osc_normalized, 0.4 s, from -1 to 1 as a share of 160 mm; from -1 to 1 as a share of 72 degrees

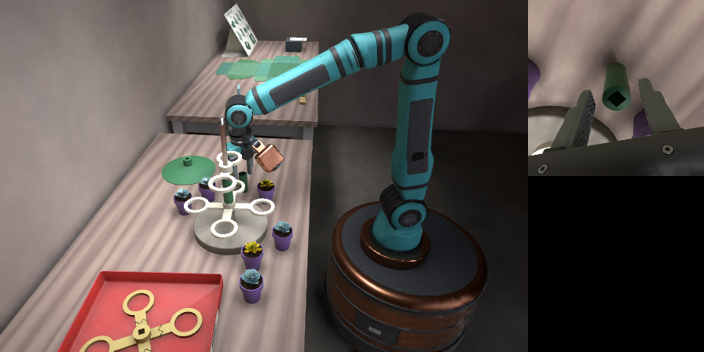R 630 -101 71, 0 0 -100, -92 -39 0, 47. Base. Camera 779 913 747, -18 -81 -56, -97 22 -1

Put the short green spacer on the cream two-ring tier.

[0.000, 0.001, -0.010, 0.000, 0.000, 0.000, 0.15, 0.000, 0.000, 0.000]
